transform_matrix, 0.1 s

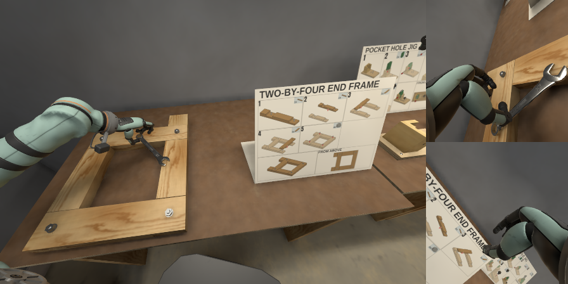R 538 -322 367, 33 -6 -94, 89 35 29, 16, tips 13 19 104, 13 60 105, 5 36 62. L 467 336 106, 17 4 -98, -84 53 -13, 19, tips 14 -17 90, 14 -62 92, 5 -36 63. Base. Camera 170 17 459, 66 15 -74, 19 -98 -4
right matrix: -0.310 0.891 0.330 0.538 0.935 0.349 -0.063 -0.322 -0.171 0.289 -0.942 0.367; gripper: 0.016; thumb: 0.013 0.019 0.104; index: 0.013 0.060 0.105; middle: 0.005 0.036 0.062
left matrix: -0.515 -0.839 0.175 0.467 -0.848 0.529 0.038 0.336 -0.124 -0.128 -0.984 0.106; gripper: 0.019; thumb: 0.014 -0.017 0.090; index: 0.014 -0.062 0.092; middle: 0.005 -0.036 0.063
base: 0.000 0.000 0.000

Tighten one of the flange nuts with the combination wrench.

right matrix: -0.310 0.892 0.330 0.538 0.935 0.348 -0.062 -0.322 -0.170 0.289 -0.942 0.367; middle: 0.005 0.036 0.063
left matrix: -0.514 -0.838 0.185 0.467 -0.848 0.529 0.038 0.336 -0.130 -0.138 -0.982 0.107; gripper: 0.020; index: 0.013 -0.062 0.092
